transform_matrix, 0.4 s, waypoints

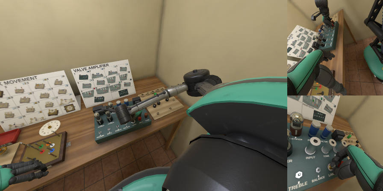R 378 -199 86, 2 0 -100, 59 -80 1, 1, tips 7 37 123, 22 46 121, 5 59 126, -10 43 56, -22 42 51. L 316 244 162, 0 0 -100, -26 97 0, 96, tips 15 12 123, 21 -106 124, 4 -106 125, -13 -107 122, -28 -104 102. Base. Head -37 42. Camera 75 -49 590, 58 -45 -68, -60 -80 1
right matrix: 0.804 0.594 0.016 0.378 0.594 -0.804 -0.001 -0.199 0.013 0.010 -1.000 0.086; gripper: 0.001; thumb: 0.007 0.037 0.123; index: 0.022 0.046 0.121; middle: 0.005 0.059 0.126; ring: -0.010 0.043 0.056; little: -0.022 0.042 0.051
left matrix: -0.966 -0.258 -0.001 0.316 -0.258 0.966 -0.003 0.244 0.002 -0.002 -1.000 0.162; gripper: 0.096; thumb: 0.015 0.012 0.123; index: 0.021 -0.106 0.124; middle: 0.004 -0.106 0.125; ring: -0.013 -0.107 0.122; little: -0.028 -0.104 0.102
base: 0.000 0.000 0.000
head: -0.645 0.733

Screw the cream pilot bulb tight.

right matrix: 0.803 0.596 0.008 0.377 0.596 -0.803 -0.001 -0.202 0.005 0.006 -1.000 0.086; gripper: 0.022; thumb: 0.014 0.030 0.124; index: 0.025 0.069 0.125; middle: 0.005 0.064 0.126; ring: -0.010 0.041 0.062; little: -0.022 0.040 0.054
left matrix: -0.966 -0.258 -0.001 0.316 -0.258 0.966 -0.002 0.243 0.001 -0.001 -1.000 0.163
